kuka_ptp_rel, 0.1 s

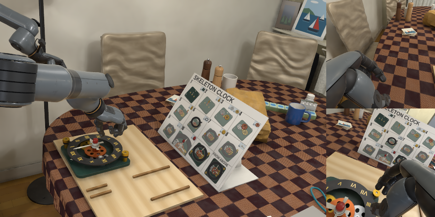R joints 69 105 -83 128 -120 37 -104, 482 -258 153, 8 24 -97, 98 -21 3, 26, tips 17 26 123, 25 68 124, 6 68 124, -13 41 67. L joints 76 94 -83 131 -127 46 -65, 496 167 175, 18 -51 -84, -87 -48 10, 13, tips 16 -26 123, 25 -67 125, 6 -43 74, -13 -40 67. Torso joints 618. Base. Camera -12 -1092 736, 59 68 -44, 79 -61 11

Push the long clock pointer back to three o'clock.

R: PTP_REL {A1 0.14, A2 -1.21, A3 -0.05, A4 -0.30, A5 0.91, A6 0.17, A7 -4.10}
R: GRIP(27.4)
L: GRIP(13.5)
